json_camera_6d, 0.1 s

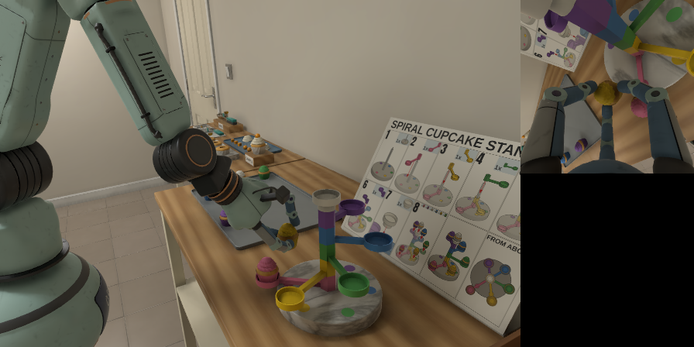R 47 111 706, 65 54 53, -60 80 -9, 36, tips 0 -26 147, 22 13 147, -24 14 146. Base. Camera 1344, -8 -94 -33
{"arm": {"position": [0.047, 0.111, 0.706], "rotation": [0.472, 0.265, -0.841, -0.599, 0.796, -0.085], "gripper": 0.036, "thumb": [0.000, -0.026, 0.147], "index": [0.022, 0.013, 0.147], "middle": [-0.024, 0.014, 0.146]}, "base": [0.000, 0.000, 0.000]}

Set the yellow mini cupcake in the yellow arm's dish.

{"arm": {"position": [0.033, 0.131, 0.653], "rotation": [0.404, 0.275, -0.872, -0.625, 0.780, -0.044], "gripper": 0.021, "thumb": [0.000, -0.023, 0.146], "index": [0.018, 0.010, 0.145], "middle": [-0.021, 0.012, 0.145]}, "base": [0.000, 0.000, 0.000]}
